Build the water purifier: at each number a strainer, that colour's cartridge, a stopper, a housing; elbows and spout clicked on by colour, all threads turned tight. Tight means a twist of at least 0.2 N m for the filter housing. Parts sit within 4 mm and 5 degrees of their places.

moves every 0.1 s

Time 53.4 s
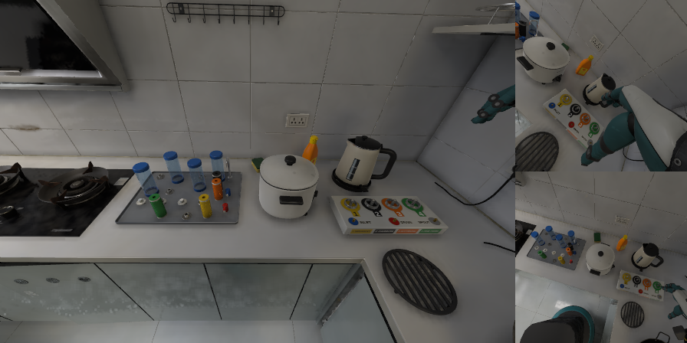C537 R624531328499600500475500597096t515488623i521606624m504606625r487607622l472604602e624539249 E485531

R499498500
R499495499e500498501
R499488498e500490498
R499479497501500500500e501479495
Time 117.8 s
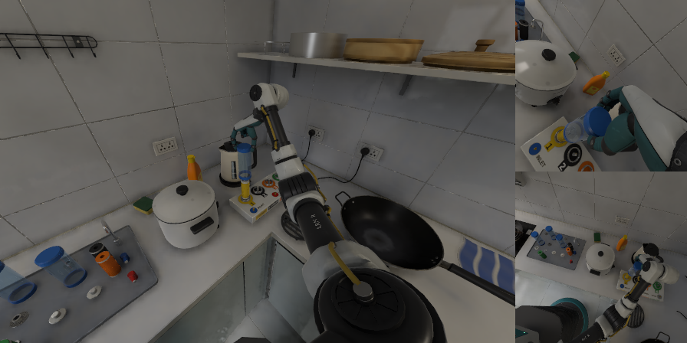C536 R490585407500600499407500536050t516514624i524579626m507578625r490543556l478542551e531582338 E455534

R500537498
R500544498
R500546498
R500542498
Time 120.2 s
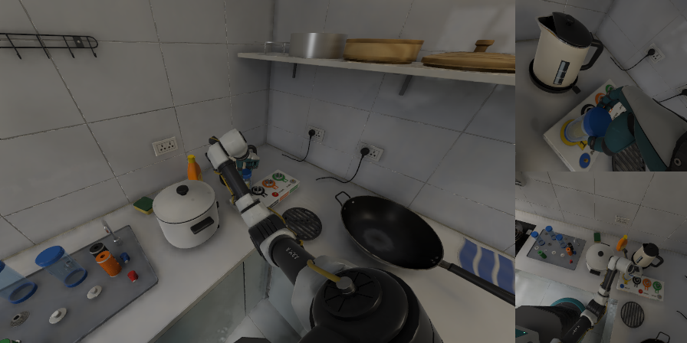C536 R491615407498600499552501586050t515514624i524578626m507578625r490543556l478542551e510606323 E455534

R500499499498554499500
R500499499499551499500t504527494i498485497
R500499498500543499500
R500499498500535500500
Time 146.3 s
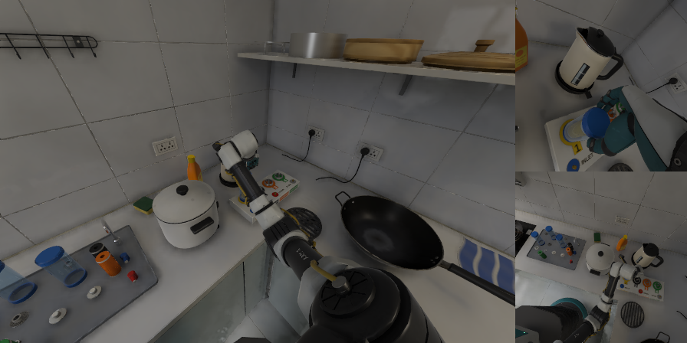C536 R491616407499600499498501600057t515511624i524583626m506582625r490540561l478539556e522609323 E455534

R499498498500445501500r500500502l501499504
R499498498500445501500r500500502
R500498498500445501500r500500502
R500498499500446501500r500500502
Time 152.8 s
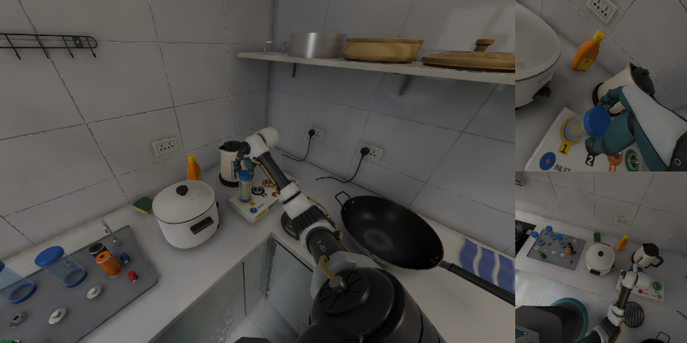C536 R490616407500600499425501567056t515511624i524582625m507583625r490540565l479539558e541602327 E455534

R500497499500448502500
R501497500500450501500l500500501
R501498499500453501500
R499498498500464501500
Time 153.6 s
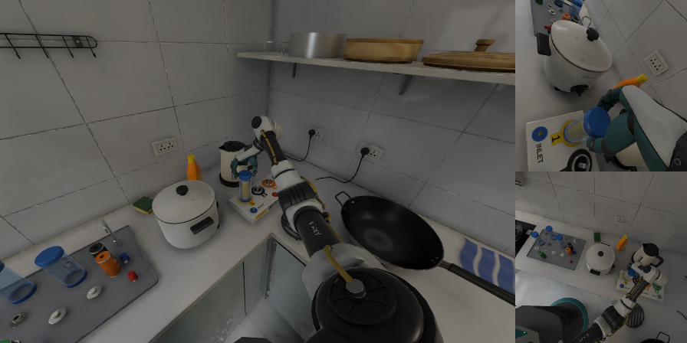C536 R490616407499600498400499498056t515511624i524583625m507583625r490540566l479539559e531587336 E455534

hold
hold
R499498498
R499497498
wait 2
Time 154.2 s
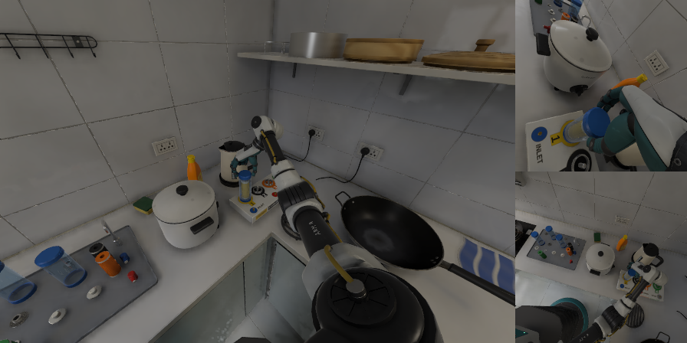C536 R490616407499600498400499498056t515511624i524583625m507583625r490540566l479539559e531587336 E455534

hold
R500498498501493500500t500505500i500495500m500495500
R500498498501487500500
R500498498501482500500i500495500m500495500
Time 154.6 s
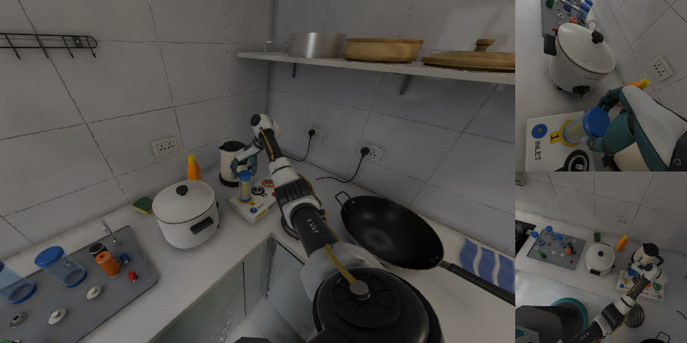C536 R490616407499600499401499487053t516513625i524580625m507580626r490540566l479539559e528585337 E455534

R500498498500482500500t499504500i500499500m500499500
R500498498500483500500t499512499i500495500m500495499r500501498l500500498
R501498497500488500500t500520497i499491499m500492498r500500497l501500497
R500498496500493500500t500521497i499490499m500491498
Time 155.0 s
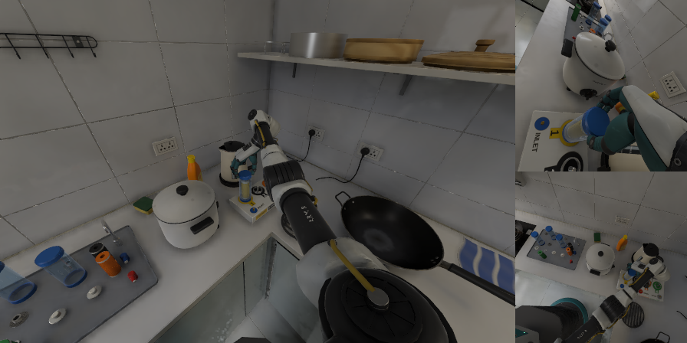C536 R490616407499600499405498468050t516515625i524580625m507579625r490540564l479539557e519572340 E455534

Rt500521496i499488498m499490497r500500497l501501497
R500498497501501500500r500500497
R501498497501507499500t500521496l500500498
R501498497500513499500m500490498r500500497l500500498
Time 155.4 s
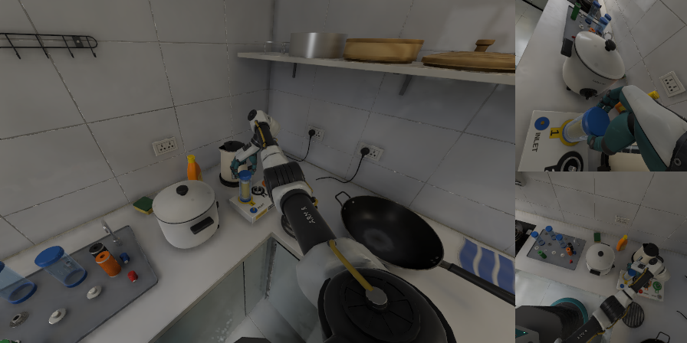C536 R490616407500600499404499472050t515515624i524580625m506579625r490540561l479540555e520573340 E455534

R501498497500517500500
R501498497500520500500r500501497l500501498
R501498497500527500500
R500498497500534500500
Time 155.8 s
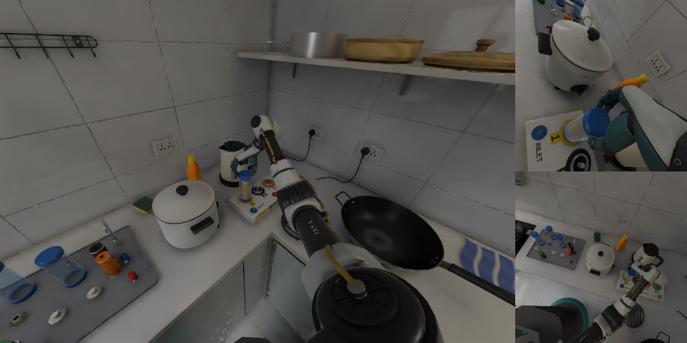C536 R490616407500600499400500502050t514515624i524580625m506579625r490541558l478541552e530587336 E455534

R500498497500541500500t502521496r500501499l500501498
R500498497500546500500
R499498497499551500500
R499498497499554500500t504521496r499501499
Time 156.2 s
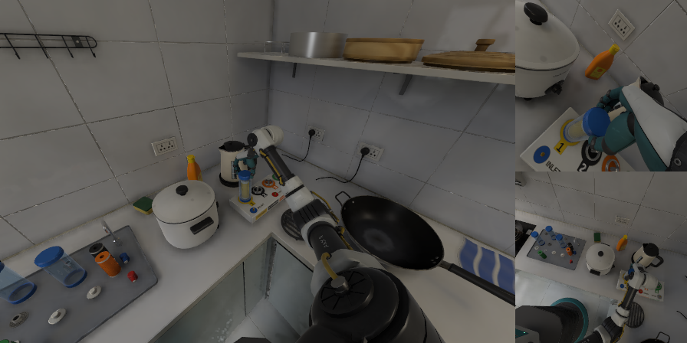C536 R490616407499600499415500552050t514515624i524579625m506579625r490542557l478542551e542598329 E455534

R499498498500554499500
R499498498500555499500
R499498498499555499500
R499498498499555499500
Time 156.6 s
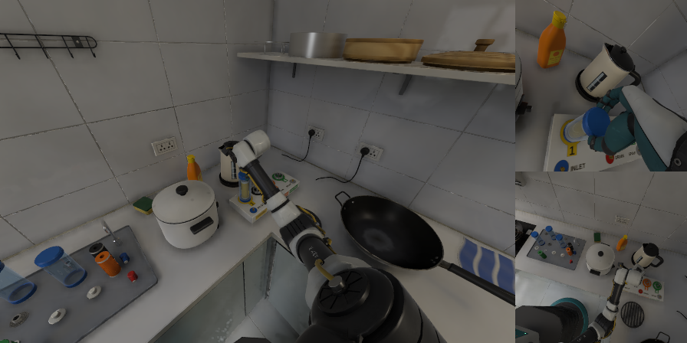C536 R490616407498600499478501598050t515515624i524579625m506579625r490542556l478542551e534608324 E455534

R499498499499555499500
R499498498499556499500
R499498498499551499500
R499498498499541498500
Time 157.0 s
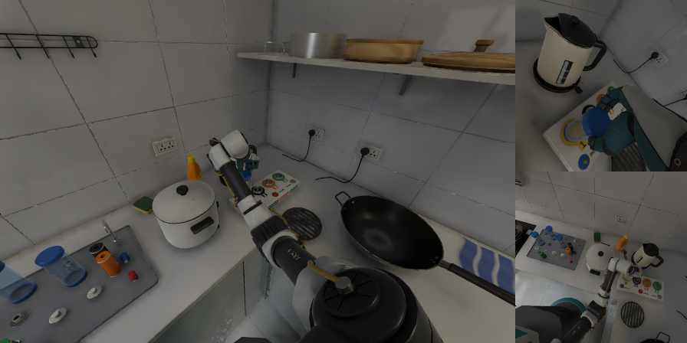C536 R491616407498600500545501589050t513514624i524579625m506579625r490542556l478542551e514608322 E455534

R499498498499533498500
R500497498498531499500t506522496i498490499r500501499
R500497498499530500500
R500497498499527500500t509522496
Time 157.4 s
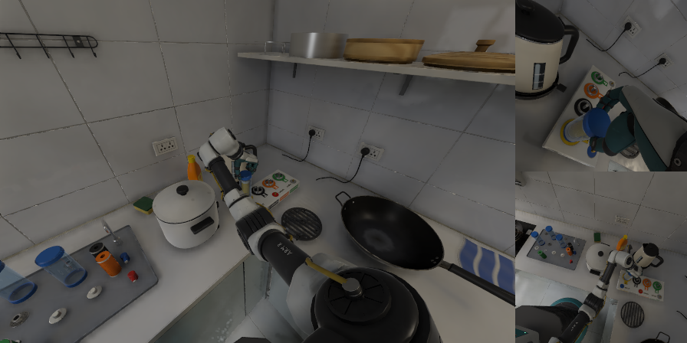C536 R491616407499600499576501565050t511514624i524578625m507579625r490543556l478542551e504601323 E455534

R500498498499522500500
R500498498499519500500t513522497
R501497498499514500500t516522497
R500497498
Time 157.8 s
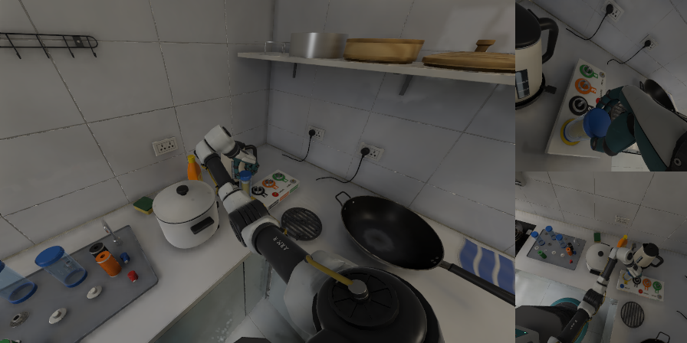C536 R490616407499600499587501549049t509515624i525578625m507580625r490543556l478542551e499595325 E455534

R501498498500504500500t516522496
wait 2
R501497498t513518497i497492499m499491498
R501496498t505507500i499497500m500496500
R501495498t499499500i500501500m500501500
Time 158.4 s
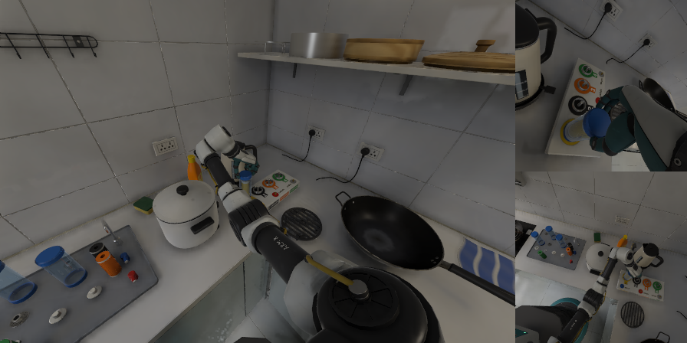C536 R491616407499600499588501548050t511514624i525578625m507580625r490543556l478542551e499595325 E455534

R500493498t499497500i500503500m500503500
R498485498500500500500t499496500i500505500m500505500
R496477497500497500500m500504500
R495478497500488500500t501497500m500501500r500499502l500499501
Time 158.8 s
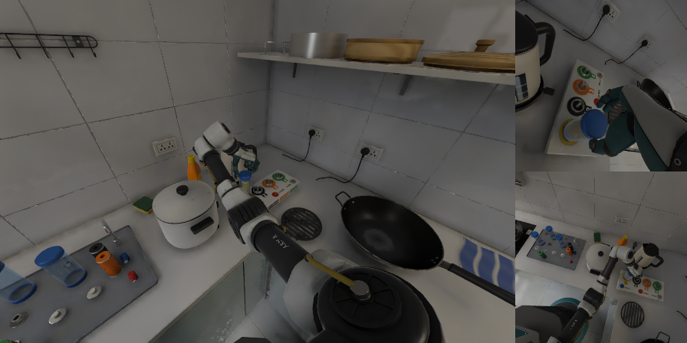C536 R490612407499600499588501548058t510510624i526583625m507584626r490543556l478542551e498593326 E455534

R495485497500479500500t503499500i499500500r500498504l500499504
R496491498500472500500t504500500l501498506
R496492498500470500500t504501500i498500500r500499506l500500504
R495492498500469500500i499500500l500500502
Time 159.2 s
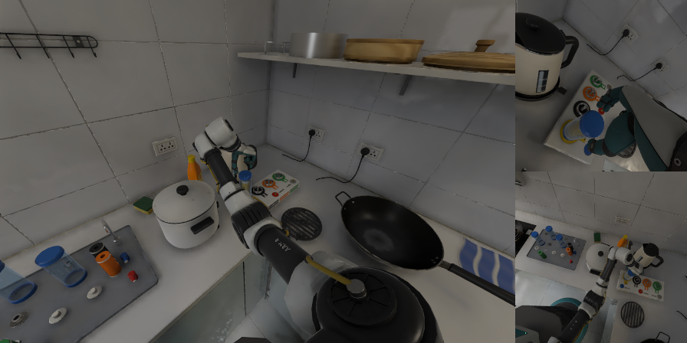C536 R488607407499600499568501574059t513510624i525583625m507583626r490541560l478540556e501598325 E455534

R493493497500469500500r500500504l500500502
R493493497501469500500
R493493497501469500500r500500502
R493493497500470500500m499500500r500500502l501500502
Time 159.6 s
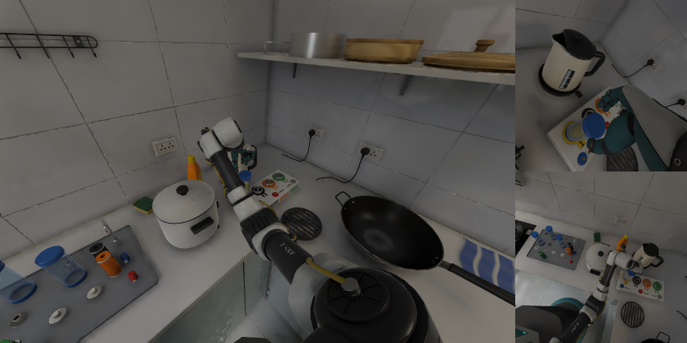C536 R486606406500600499533501595058t515510624i524583625m507583626r490541564l478540557e507602324 E455534

R493494497500470501500
R493493497500470501500
R493494497500470500500l500499501
R493493497500469500500
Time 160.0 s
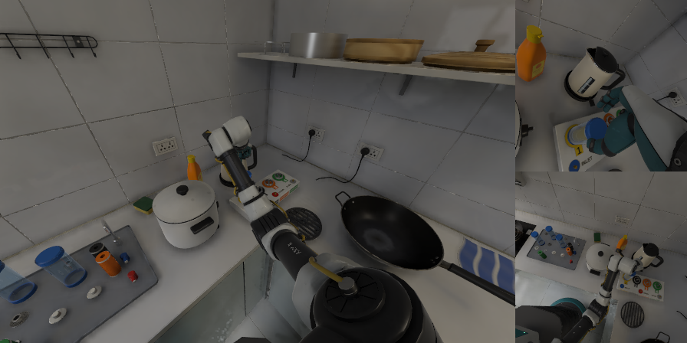C536 R483604406500600499493501600058t515510624i524583625m506583626r490541566l479540559e514603325 E455534

R493493497501469501500
R493493497501470501500
R493493497500470501500l501500500
R493493497500470500500
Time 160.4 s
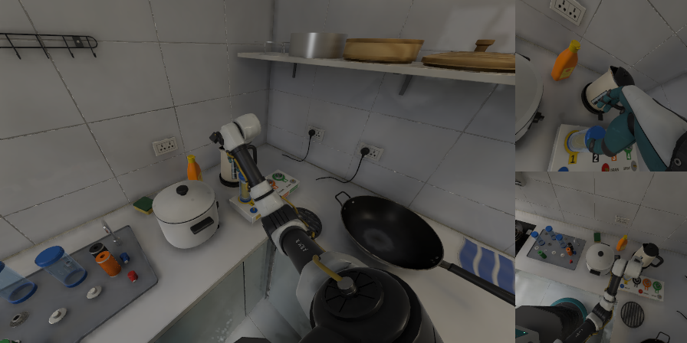C536 R480602405500600499454501589058t515510624i524583625m506583626r490541566l478539560e521602328 E455534

R493493498500469500500
R493494498500470501500
R493493497500470501500
R494493497500470501500
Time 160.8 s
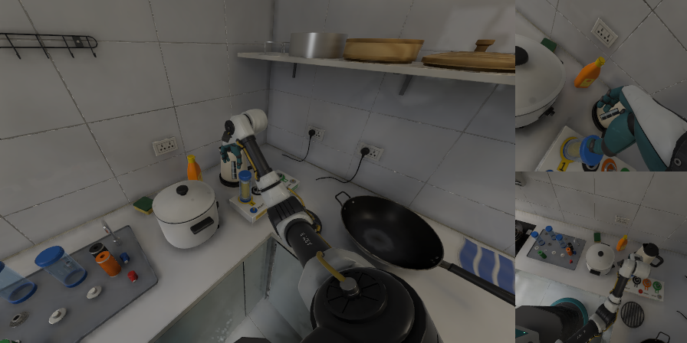C536 R477600405500600499423501564058t515510624i524583625m506583626r490541566l479539560e524596332 E455534

R493493497500469500500
R493493498500470500500
R493493497501470500500
R494494497501475501500
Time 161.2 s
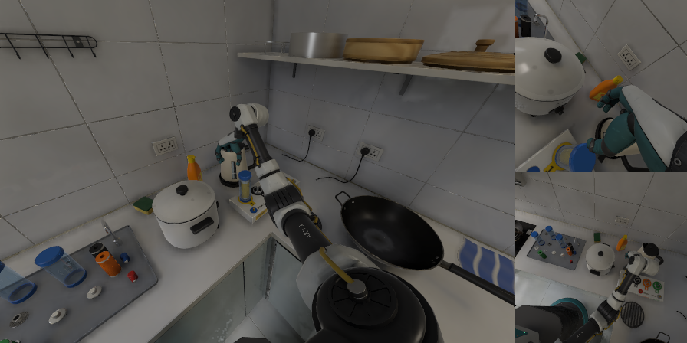C536 R475598404500600500404501528058t515510624i524583625m506583626r490541566l479539560e521589335 E455534

R496495497500480501500
R498496498500489500500
hold
hold
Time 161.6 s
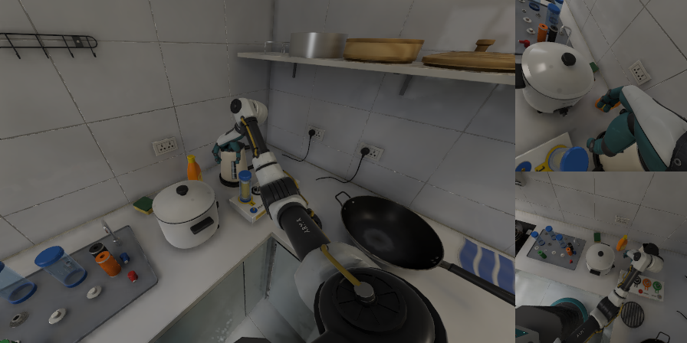C536 R474598404500600500401500510058t515510624i524583625m506583626r490541566l479539560e518584336 E455534

hold
hold
hold
R501499498
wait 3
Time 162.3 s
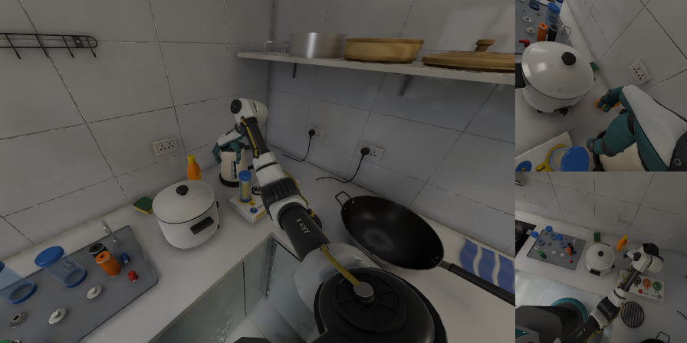C536 R474598404500600500401500510058t515510624i524583625m506583626r490541566l479539560e518584336 E455534

B500500503
B502501510
B503502522
B505502534
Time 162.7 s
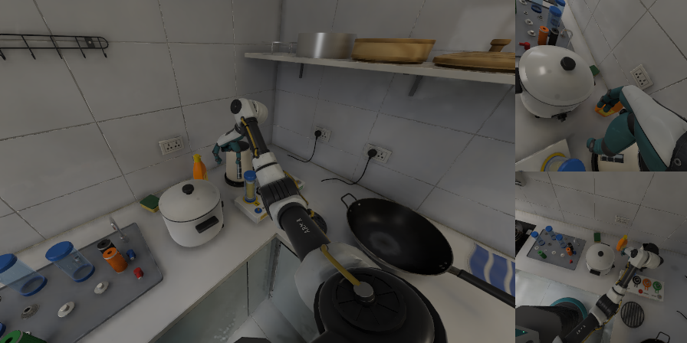C536 R474598404500600500401500511058t515510624i524583625m506583626r490541566l479539560e518584337 E455534

B506503545
B508504555
B509505564
B511505571
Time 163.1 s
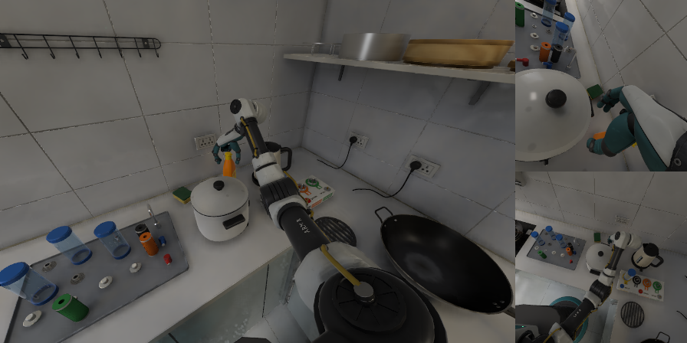C536 R473598404500600500401500510058t515510624i524583625m506583626r490541566l479539560e521584336 E455534

B511505575
B511506580
B511506582
B512506581
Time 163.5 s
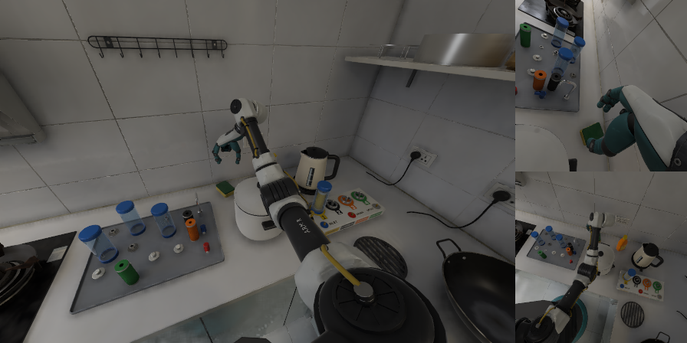C536 R474598404500600500401500510058t515510624i524583625m506583626r490541566l479539560e522584335 E455534

B511506578
B511506575
B510505569
B509504561
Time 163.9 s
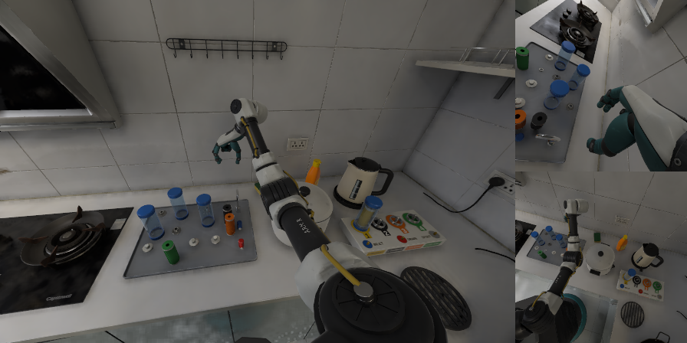C536 R474598404500600500401500510058t515510624i524583625m506583626r490541566l479539560e522584336 E455534

B507504553
B506503544
B505502532
B503501520
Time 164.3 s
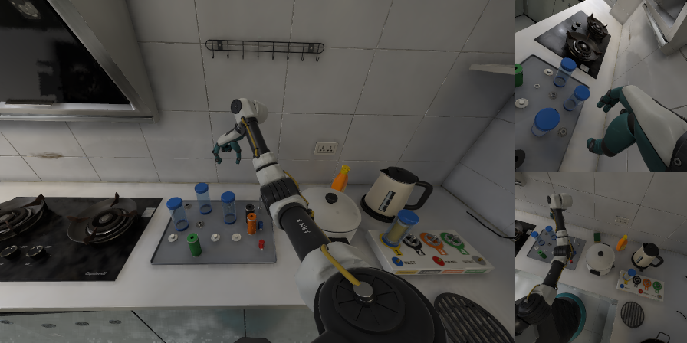C536 R474598404500600500401500510058t515510624i524583625m506583626r490541566l479539560e520584336 E455534

hold
hold
hold
hold
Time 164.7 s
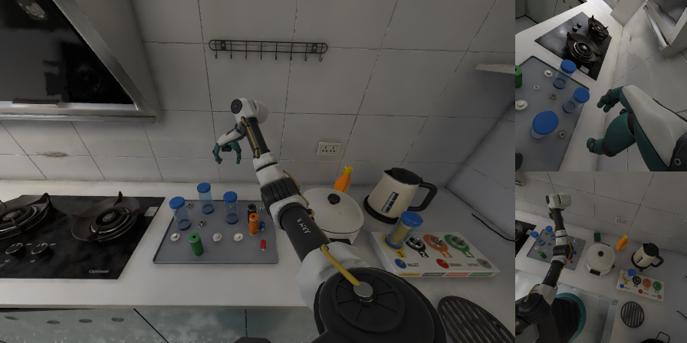C536 R474598404500600500401500511058t515510624i524583625m506583626r490541566l479539560e518584336 E455534

hold
hold
hold
hold
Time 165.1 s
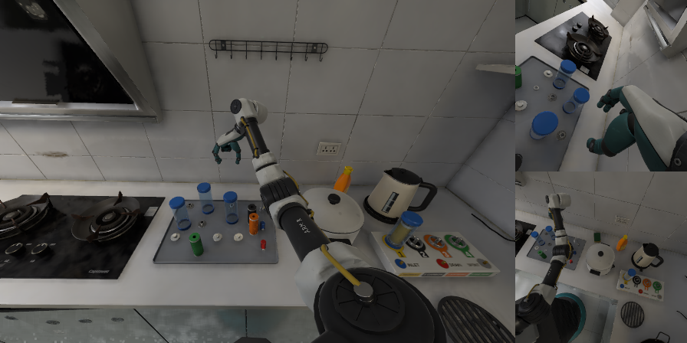C536 R474598404500600500401500510058t515510624i524583625m506583626r490541566l479539560e518584336 E455534

hold
R500511498t500512500i500488500m500488500
R500525498
R500542498t500512500i500488500m500488500
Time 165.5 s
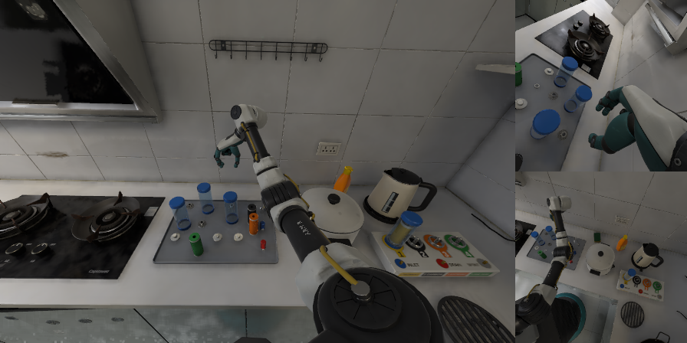C536 R474604404500600500401500510039t515520624i524573626m506573626r490541566l479539560e519587336 E455534

R500550499t500509500
R500556498t500502500i500495500m500494500
R500557498t500503500i500496500
R500557498t501500500i500499500m500498500
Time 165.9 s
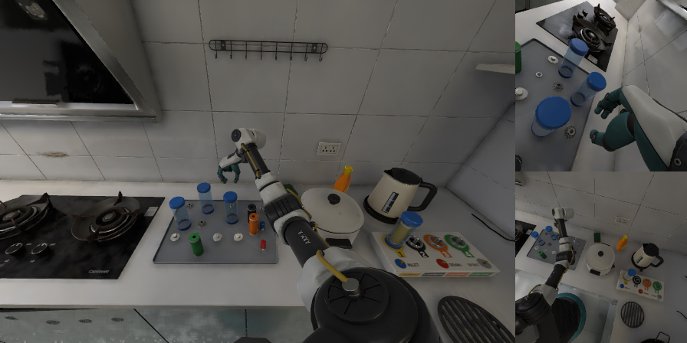C536 R474626404500600500401500510027t515525624i524567625m506567626r490541566l479539560e522595332 E455534

R500557499t501508498i499496499m500496498r500500499l500500499
R500557498t500503499i500498499m500498499r500499500l500500499
R500554498t501509498i499494499m500495498r500500498l500500498
R500545498t500497501i500502501m500502501r500500501l500500501
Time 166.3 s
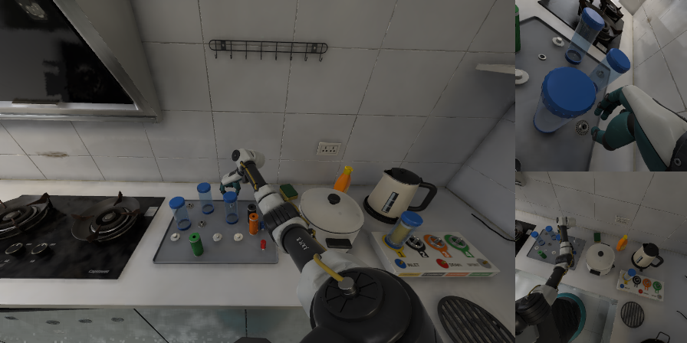C536 R474648404500600500401500511017t516531623i523563625m506563624r490540565l479539558e521601329 E455534

R500533499t500503500i500499500m500499500r500500499l501500500
R500517498t499496501i500503500m500503501r500500501l500500501
R500505498i500501500
Rr500500501
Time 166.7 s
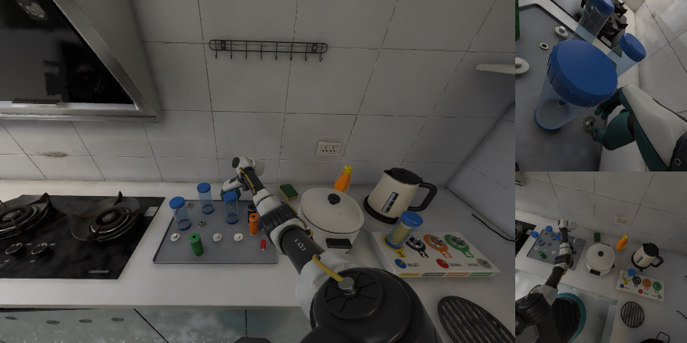C536 R474655404500600500401500511023t515528624i523566625m506566625r490540566l478539559e520601328 E455534

hold
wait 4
R499497498
hold
hold
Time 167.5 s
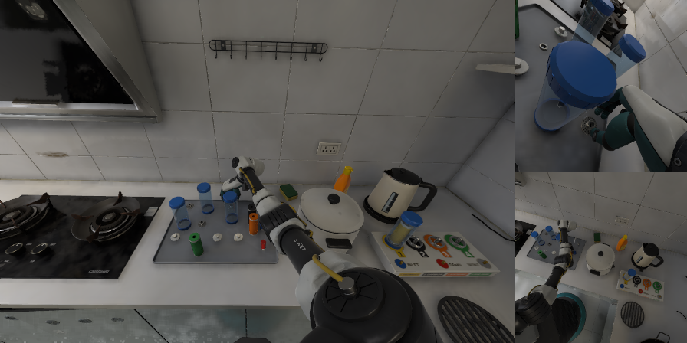C536 R473655404500600500401500511024t515528624i523566625m506566625r490540566l478539559e519601328 E455534

hold
R501503497
R502508496
R502514496
R501514497
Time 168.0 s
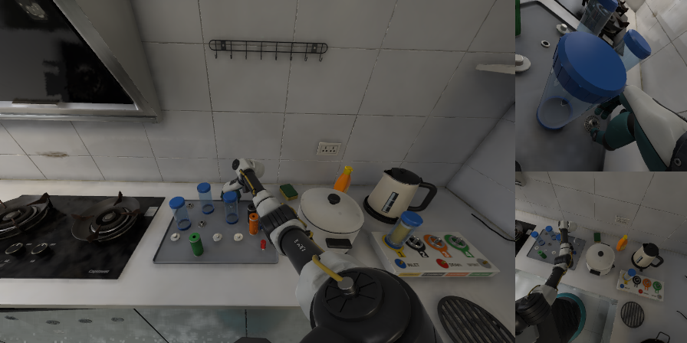C536 R474658404500600500401500511024t515528624i523566625m506566625r490540566l478539559e519602328 E455534

R500509498
hold
hold
hold
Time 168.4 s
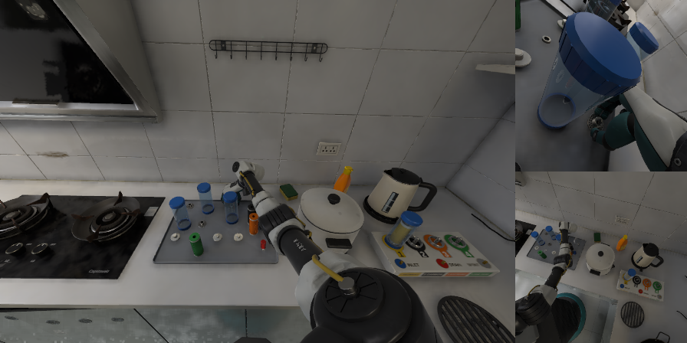C536 R474661404500600500401500511023t515528624i523566625m506565625r490540566l478539559e518601328 E455534

Rt500504500i500496500m500497500
hold
Ri500495500m500496500
Rt500499500i501500500m500497501
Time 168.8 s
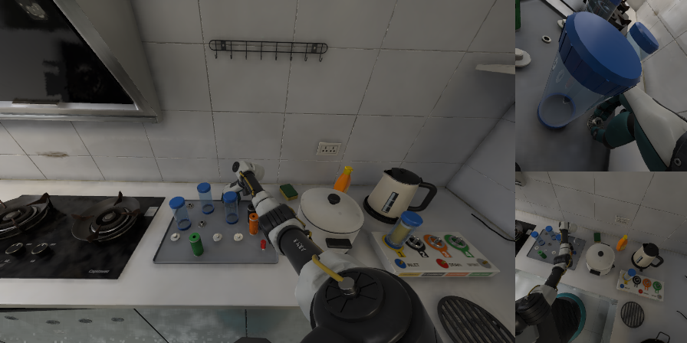C536 R474661404500600500401500511018t515530624i524563626m506562624r490540566l478539559e518601328 E455534

Rm500497501
Ri500501500m500497501
Rm500496500
Rm500496500
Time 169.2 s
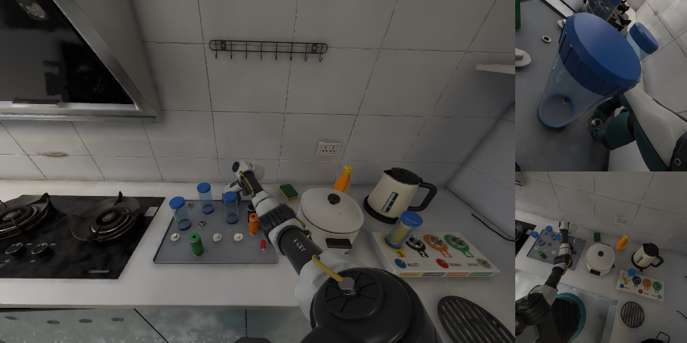C536 R474661404500600500401500511018t515528624i524564626m506558625r490540566l478539559e518601328 E455534

Rt500501500i500499500m500501500
Rt501508498i499496499m500499499r500500499l501500499
Rt501515496i499493498m500496498r500500497l501500497
Rt501510498i499495499m500497499
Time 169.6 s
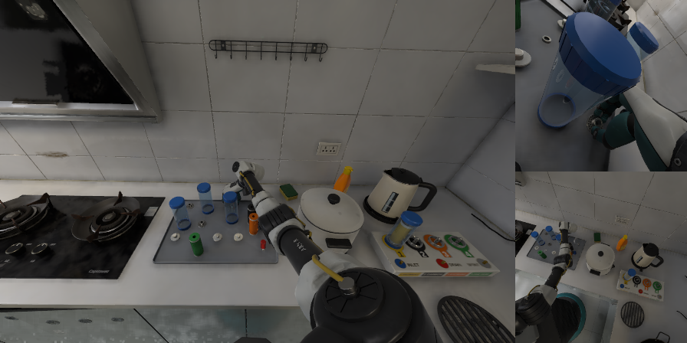C536 R474661404500600500401500511014t515531623i524563625m506557625r490540564l479539558e518601328 E455534

Rm500496499r500500497
Ri499494498m500496498r500500497l500501498
R500494498t501509498i499493498m500495498l500501498
R500485498t501511497i499492497m500494497r500500497l500501498
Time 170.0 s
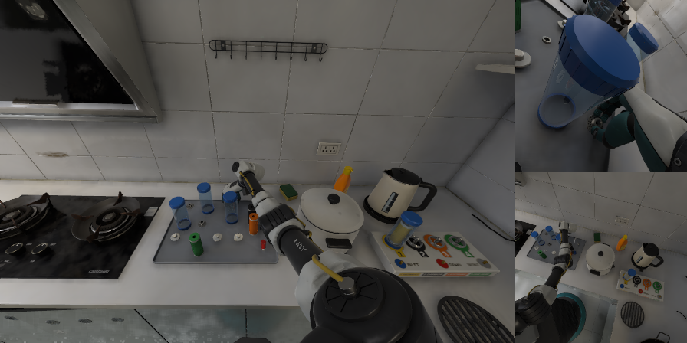C536 R474660403500600500401500510011t516532624i523560625m506557624r490540561l479540555e518602328 E455534

R500475498t501513496l500501498
R501467498t500509497i499495498m500495498r500501497l500501498
R501459498i499496499l500501498
R500449499r500501498l500501498
